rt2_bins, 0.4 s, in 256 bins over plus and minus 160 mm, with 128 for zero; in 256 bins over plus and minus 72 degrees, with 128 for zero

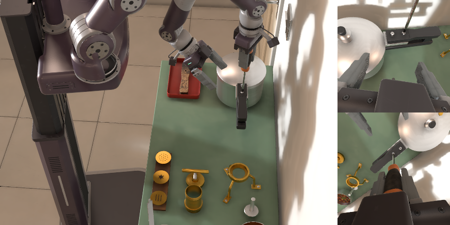R 513 -74 297, 0 0 -100, 64 77 0, 30. L 435 -12 176, 65 -35 -67, -47 -88 -1, 93. Base. Camera 185 -1315 1534, 4 65 -76, 100 -9 -2

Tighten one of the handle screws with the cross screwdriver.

0 127 128 124 128 128 64 199 128 128 128 128 128 128 3 128 128 128
